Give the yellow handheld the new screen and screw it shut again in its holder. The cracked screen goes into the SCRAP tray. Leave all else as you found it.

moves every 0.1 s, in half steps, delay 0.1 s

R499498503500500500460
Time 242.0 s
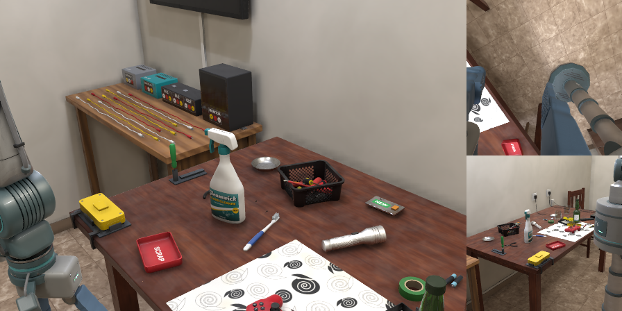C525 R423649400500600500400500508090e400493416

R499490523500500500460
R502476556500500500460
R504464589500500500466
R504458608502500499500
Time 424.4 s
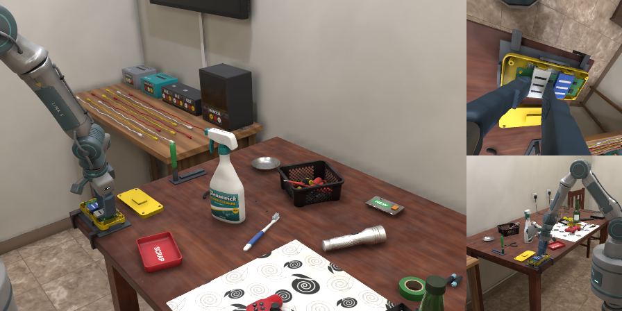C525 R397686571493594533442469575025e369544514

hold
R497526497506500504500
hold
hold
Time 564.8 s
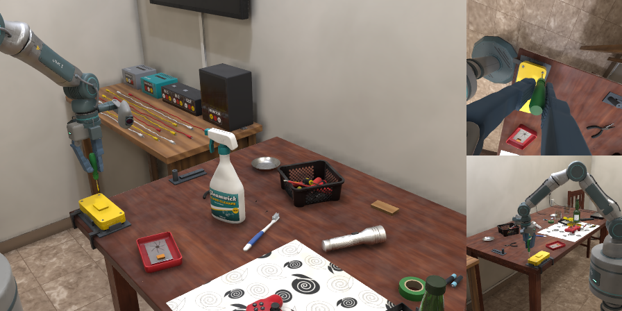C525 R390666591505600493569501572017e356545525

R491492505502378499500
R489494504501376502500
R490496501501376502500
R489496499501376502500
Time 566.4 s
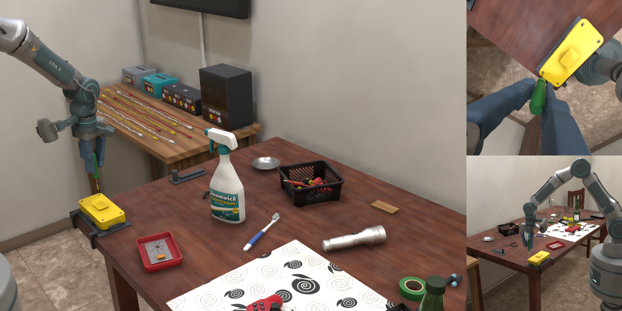C525 R386665589492600505460501408017e357541519

R506496494499384498500
R506498498499424498500
hold
R497498497502494499500
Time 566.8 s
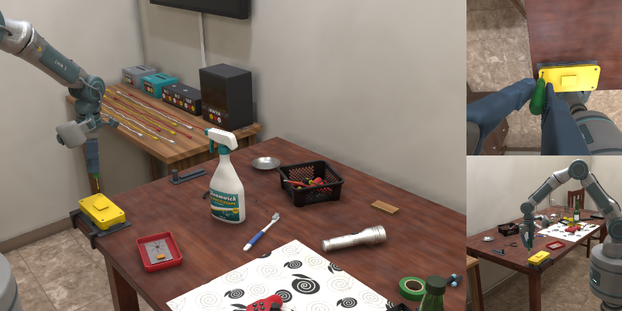C525 R387665588491600499530501404017e358543521

hold
R497496499
hold
hold
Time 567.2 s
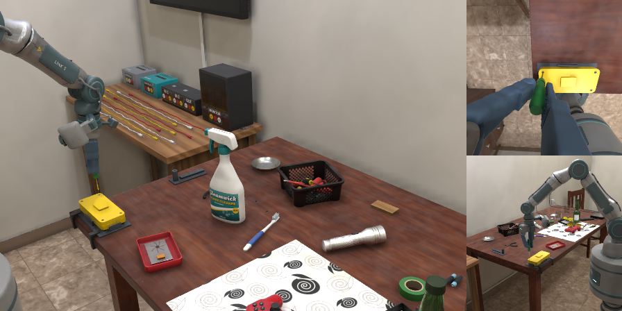C525 R387665587492600499535502407017e358543521

hold
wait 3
R497504497500496500500
R497512497500494500500
R497514499
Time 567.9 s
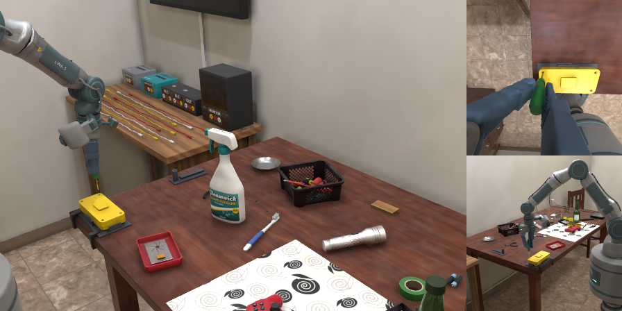C525 R387666587492600498537502407017e358543521

R497508499
R499504498
R499502496
R497502499
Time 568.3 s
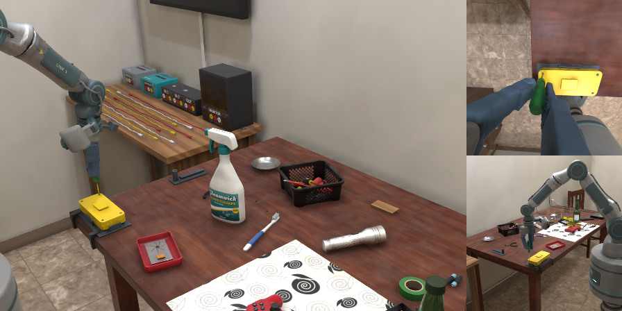C525 R387668588492600498538502407017e358544522

R497500499
hold
R497500499500498500500
hold
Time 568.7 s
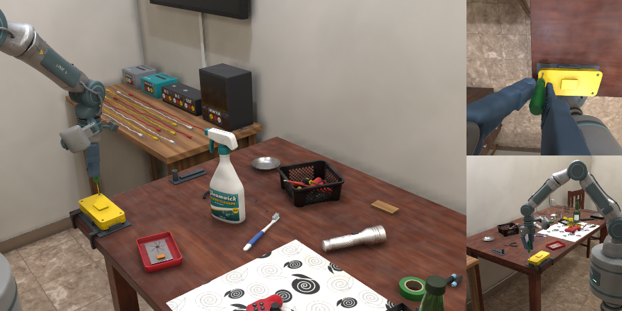C525 R387668588492600498538502407017e359544523

hold
R493500498500546500500
R487500500500592500500
R486500502500618500500
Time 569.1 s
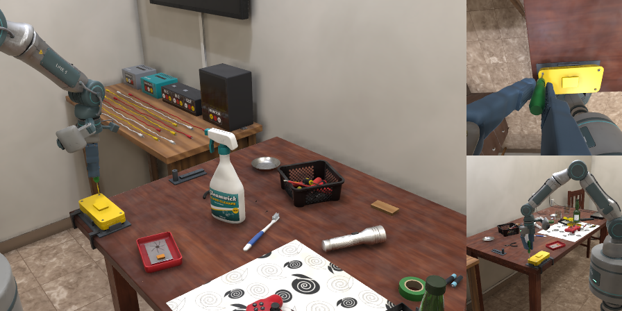C525 R387668588492600500520501402017e358544522

R489500506500620500500
R492500507501620502500
R494500506501618502500
R496500508501618502500
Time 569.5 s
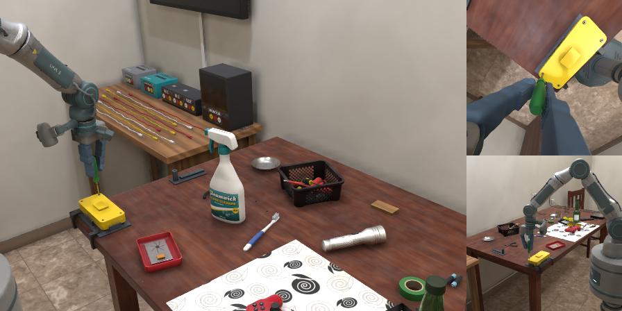C525 R385668589495600506440502420017e357542520

R499500509501618502500
R501500508501620502500
R502500508502620499500
R504500507502618499500
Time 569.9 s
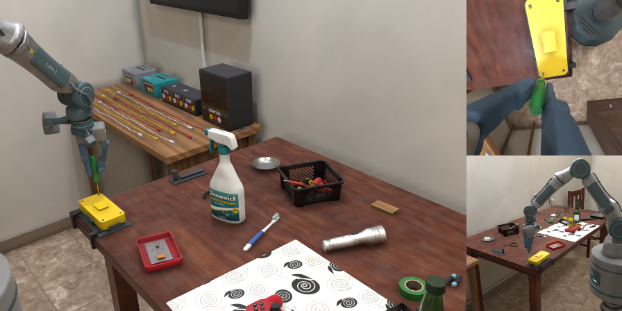C525 R385668591500600508401501490017e355542520

R506500504502618499500
R508500504500618500500
R507500502500620500500
R508500499500620500500
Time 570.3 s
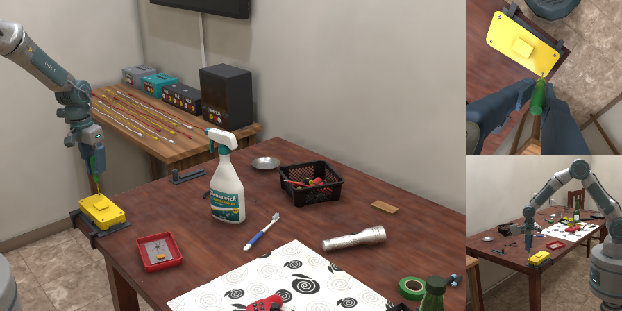C525 R387668592506600505425501566017e354542522

R508500498502620499500
R509500495501618497500
R508500493499618498500
R506500492500618500500
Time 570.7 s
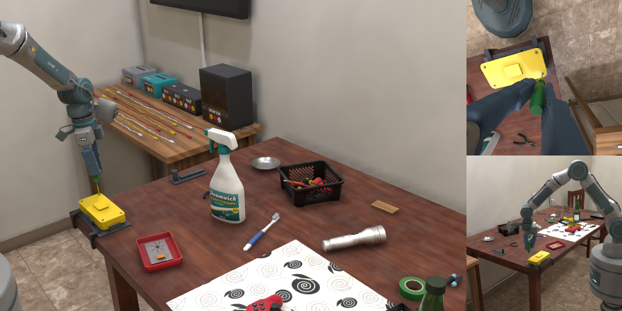C525 R389668592508600499499501600017e354544524

R504500488500620500500
R502500487499620498500
R500500487497620499500
R498500488498618501500
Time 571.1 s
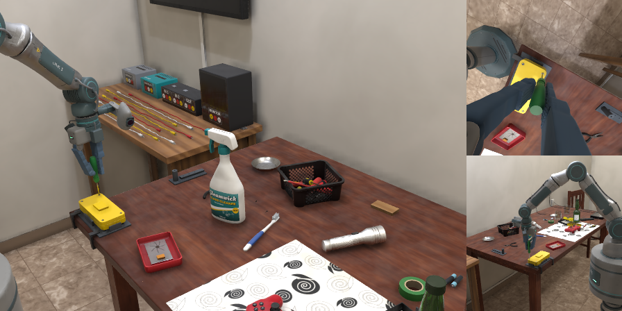C525 R390668590504600494573501568017e356545525

R496500489498610501500
R497500490498574501500
hold
hold
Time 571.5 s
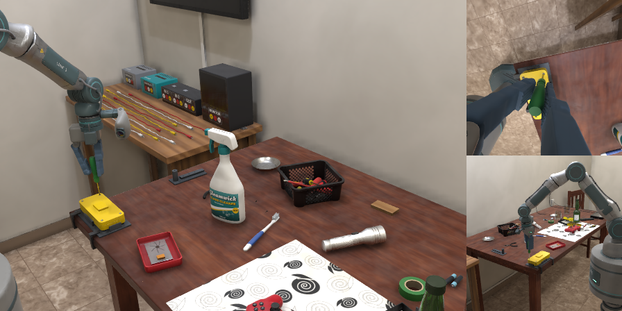C525 R390668589499600492599502512017e358546525

R497500497500502500500
hold
R497498499500492500500
R497496503497476503500
R497494503497472503500
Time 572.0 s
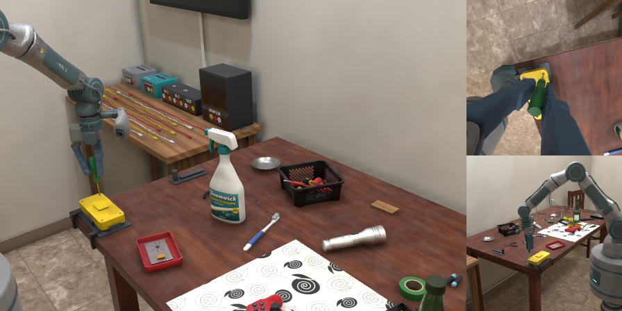C525 R390668589499600492599502514017e358546526

R497488503
R497480499
R497474499
R499478498
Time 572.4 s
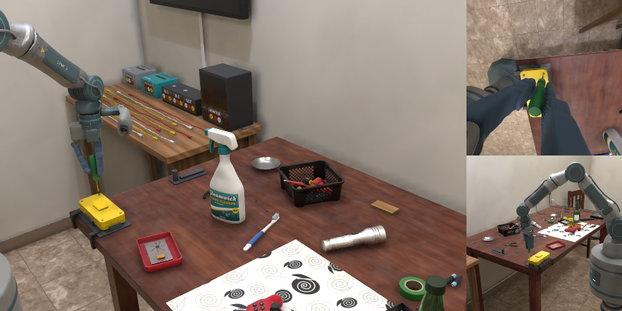C525 R390666590499600490597503526017e357546526

hold
R499496498498500501500
hold
hold
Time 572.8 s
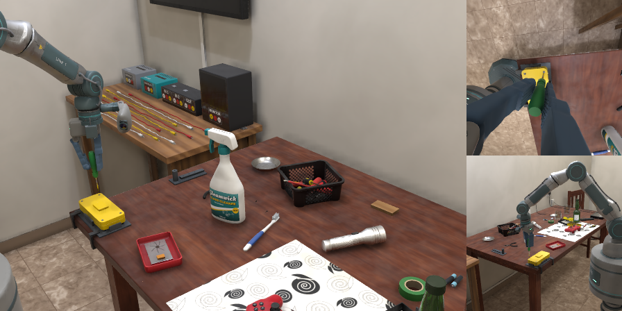C525 R390664590499599490597504526017e357545525

R494488496500470500500
R494480494502438499500
R491482492502408499500
R491490490502392499500
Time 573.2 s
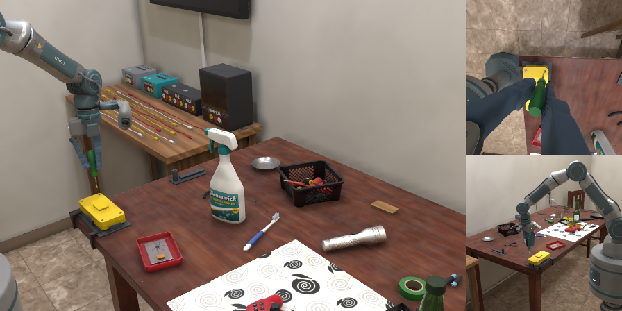C525 R389662589501599490589504545017e356544524

R491494490500384500500
R489494491500382500500
R489494491500380500500
R489496491501380502500
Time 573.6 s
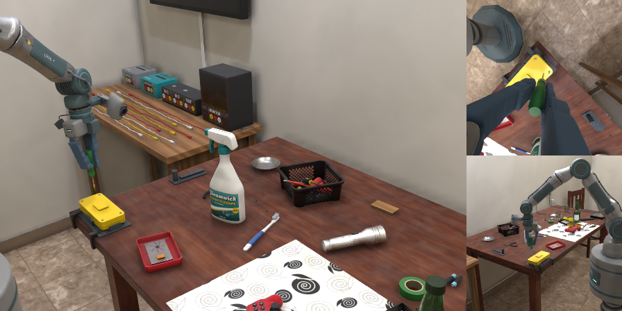C525 R388661588508599494532504595017e352541521

R491494490503380501500
R489494491503382501500
R489494491500382500500
R487496492500380500500
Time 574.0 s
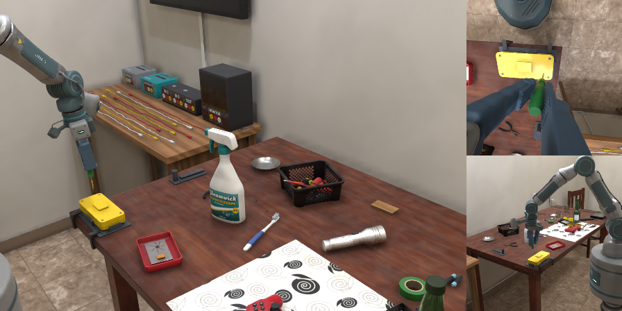C525 R386661586510599503450503587017e350538516

R487496492500380500500
R486494490501380502500
R486494490500380500500
R489494491500380500500
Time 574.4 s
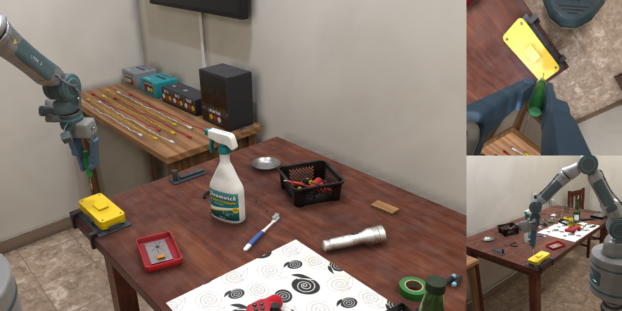C525 R383660585505599509402503521017e350535512

R488494489500380500500
R486496490498380501500
R486496488500380500500
R486496488500380500500
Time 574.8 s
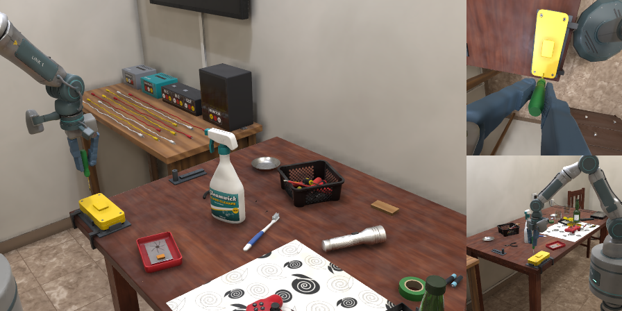C525 R381660583497599510420504441017e351535510

R487494487500380500500
R487494487500378500500
R487496487500378500500
R487498487500384500500
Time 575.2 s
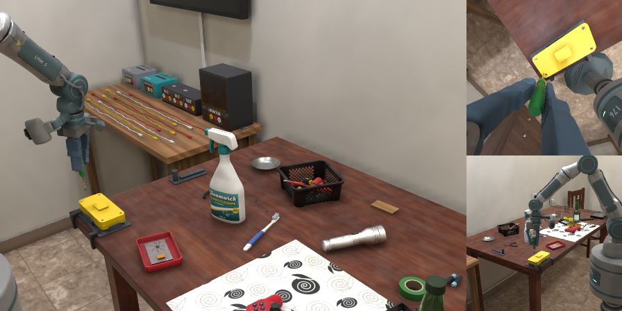C525 R379659581490599505491504400017e352536511

R491514490502412499500
R494530494499442498500
R496526495499472498500
hold
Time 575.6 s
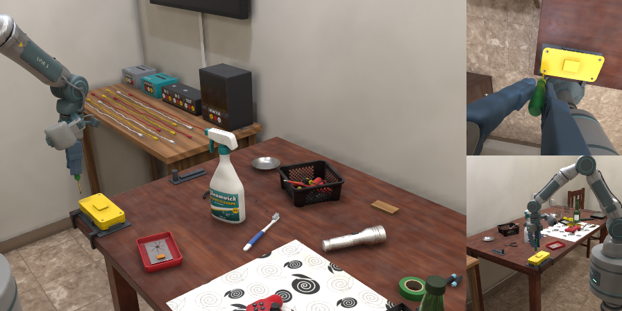C525 R377662579489599498552504415017e352537514

R499498496502498499500
hold
hold
hold
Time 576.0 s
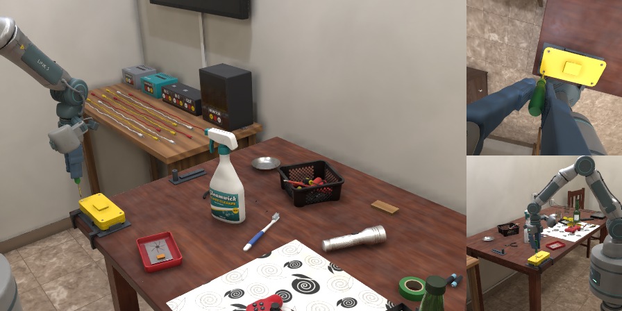C525 R377664579490599498557504418017e353538515

hold
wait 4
R497506499500514500500
R496516499499528503500
R497516499499524503500
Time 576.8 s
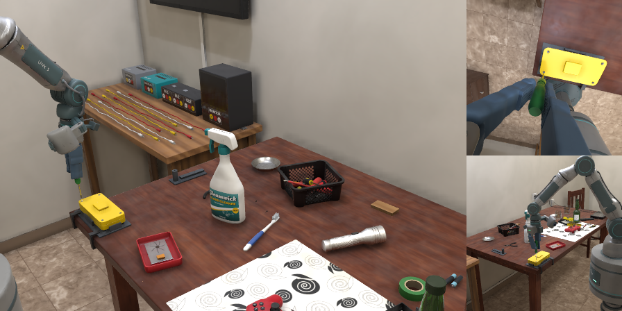C525 R377665579490599498551504414017e353538515

R497510499
R499504498
R497504499
hold
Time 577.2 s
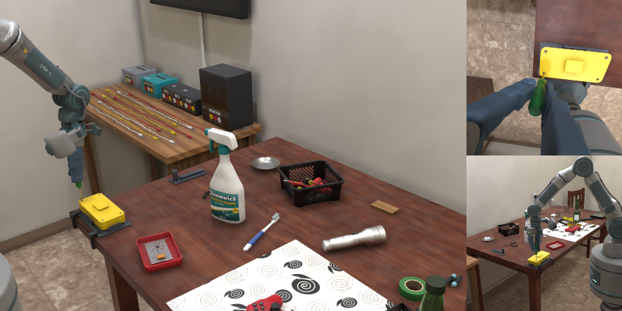C525 R377667579488599499545504411017e354539517

hold
R493500498500548500500
R489500499500594500500
R487500500500618500500
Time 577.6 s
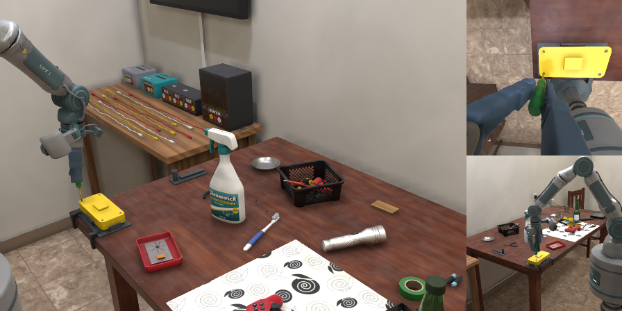C525 R376667579489599499536504407017e354539517

R489500504500618500500
R491500505500618500500
R494500506501618502500
R496500506501618502500
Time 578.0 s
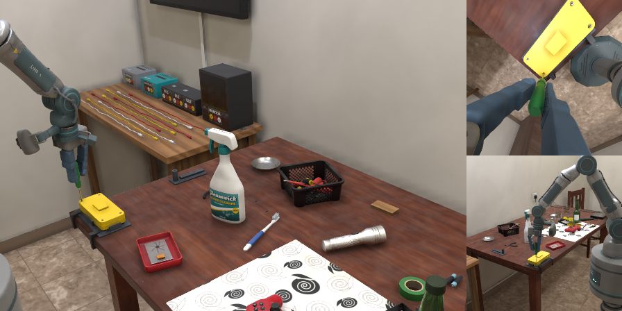C525 R375668580494599509446504416017e351537514

R496500508501618502500
R498500507501618502500
R500500506503620501500
R502500506503620501500
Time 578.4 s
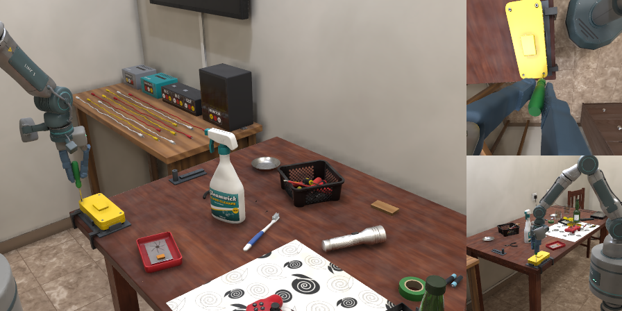C525 R375668582502599511401504483017e349536513

R504500505500618500500
R506500504500618500500
R507500502500618500500
R506500500502618499500
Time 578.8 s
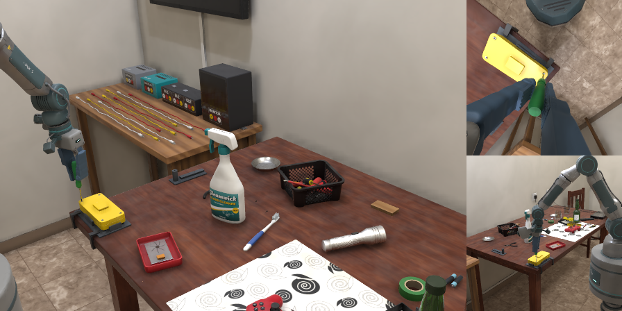C525 R376668583509599505422504562017e347537515

R508500499502620499500
R508500498502620499500
R509500495500620500500
R506500494499618498500
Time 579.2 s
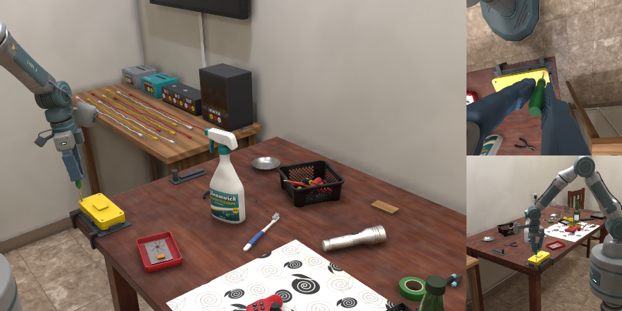C525 R377668583510599497493504600017e348539519

R506500492499618498500
R505500490499618498500
R503500489499618498500
R500500487499618498500
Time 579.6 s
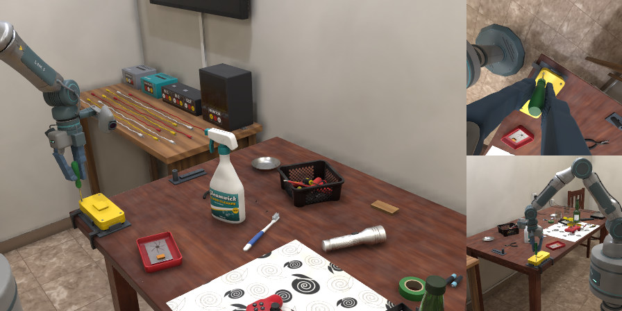C525 R379668582504599490569504572017e350541521

R498500488499620498500
R496500487498620501500
R494498489498610501500
R496492493
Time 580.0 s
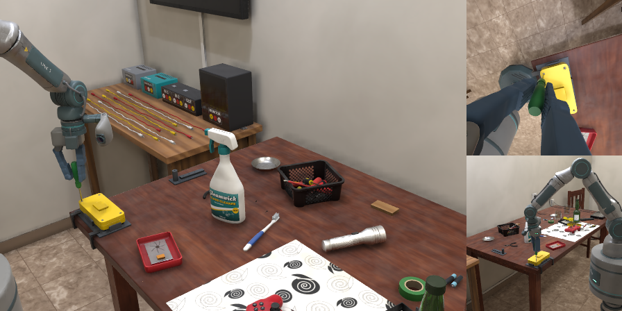C525 R378668580496599491600504497017e353541521

R499486498498502501500
R501484504498440501500
R500488506500398500500
R498492507502380499500
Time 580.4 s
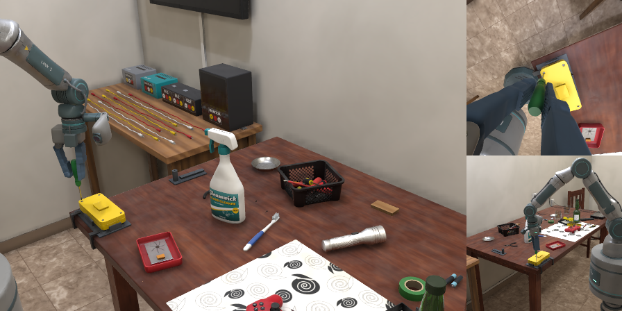C525 R379666580496599489600504506017e353541520

R498494507502378499500
R498494507502376499500
R496494508502376499500
R493494504502376499500
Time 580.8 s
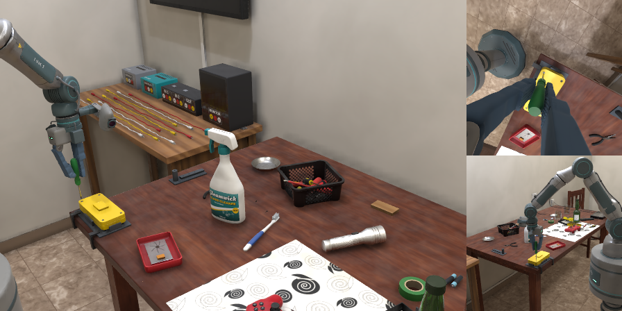C525 R378665582506599491559504580017e350540520

R490494503502378499500
R490494503502376499500
R490496501500376500500
R489498497500376500500
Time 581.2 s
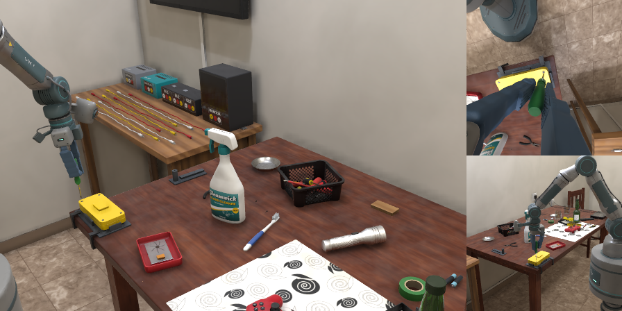C525 R377665583512599499477503597017e347538517

R491496497501378502500
R492496494501378502500
R494498494500380500500
R493498492500382500500
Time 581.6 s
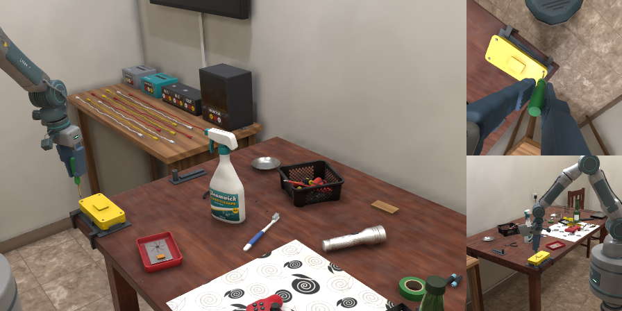C525 R375664583508599508411503546017e346535513

R494498489498382501500
R497496490498382501500
R499498490500380500500
R499498490500378500500
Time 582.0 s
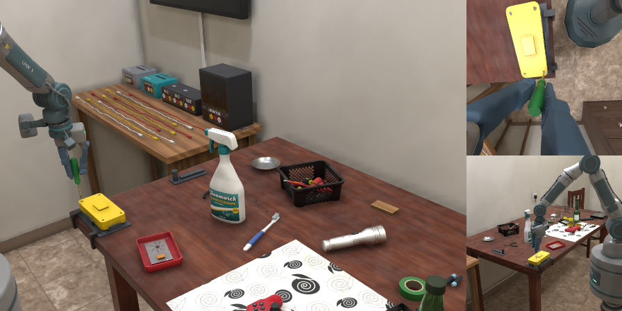C525 R374664581500599511406504466017e348534511

R503498489500378500500
R504496492500376500500
R506498492500376500500
R506498494500374500500
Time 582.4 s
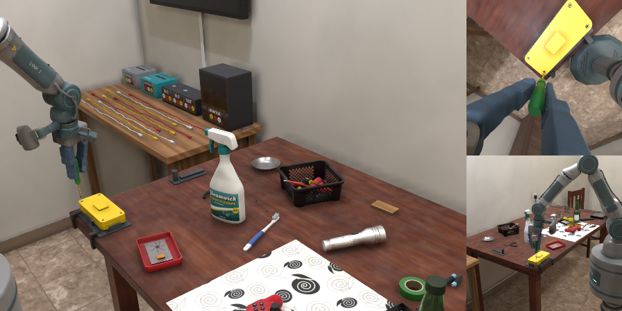C525 R375664580491599508465504406017e351535511

R506498494500376500500
R505498496499410498500
R501498497499458498500
hold
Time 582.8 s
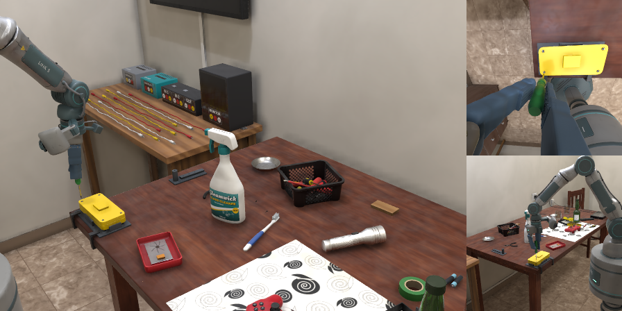C525 R377664579488599500533504406017e353538515

hold
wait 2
R499496498502498499500
hold
hold
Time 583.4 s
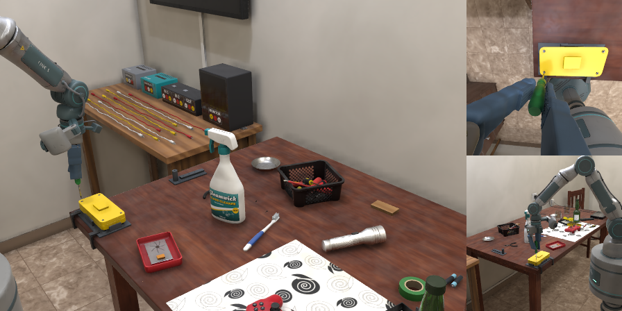C525 R377665579489599499537504407017e353538515

R497498499
R497500499
R497506499500498500500
R499512498
R499512498502498499500
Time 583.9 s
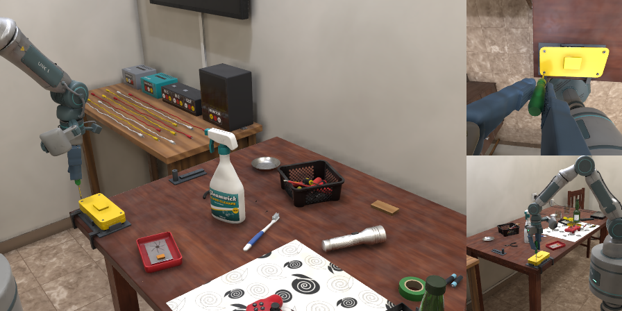C525 R376665579489599500538504408017e353538515

R499508498
R497504497
R497502499500500500500
hold
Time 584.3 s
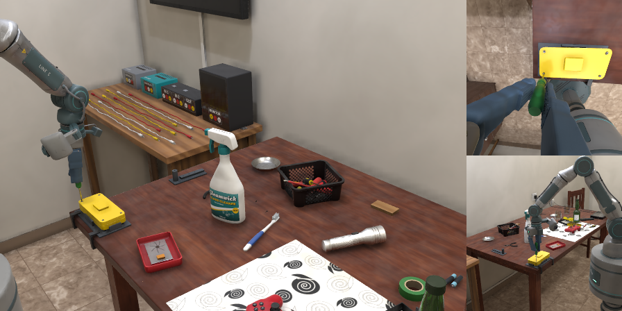C525 R376668579489599500539505408017e353539516

R499500498
hold
hold
R497500499500508500500
